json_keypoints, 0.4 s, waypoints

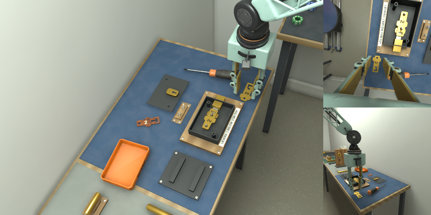R 856 -359 53, 0 0 -100, 100 -1 0, 49. Camera 683 345 990, 35 -46 -82, -88 -45 -13
{"arm": {"points": [855.4, -359.1, 172.9, 821.5, -358.9, 52.8, 890.1, -359.3, 53.0]}}

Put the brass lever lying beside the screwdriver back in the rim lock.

{"arm": {"points": [854.5, -358.4, 169.0, 820.6, -358.5, 48.9, 889.1, -359.0, 49.1]}}
